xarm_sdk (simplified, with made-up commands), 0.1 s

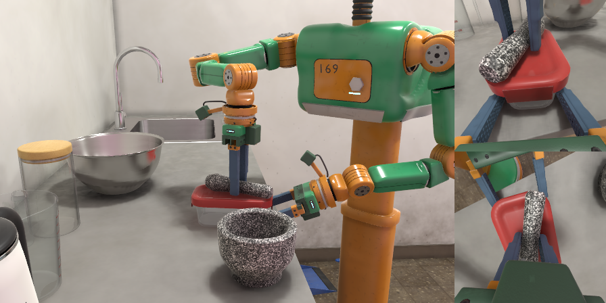R 348 -109 82, 0 -2 -100, 96 27 0, 27. L 325 -85 15, 54 -75 -38, -81 -58 0, 76. Camera 960 418 378, -71 -65 -26, -67 74 -1
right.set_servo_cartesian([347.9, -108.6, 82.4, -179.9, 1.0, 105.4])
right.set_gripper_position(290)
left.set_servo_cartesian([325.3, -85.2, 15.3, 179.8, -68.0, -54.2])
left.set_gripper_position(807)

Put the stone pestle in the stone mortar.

right.set_servo_cartesian([348.5, -108.5, 94.1, -180.0, 0.9, 105.4])
right.set_gripper_position(2)
left.set_servo_cartesian([325.5, -85.0, 15.1, 179.8, -68.1, -54.2])
left.set_gripper_position(757)
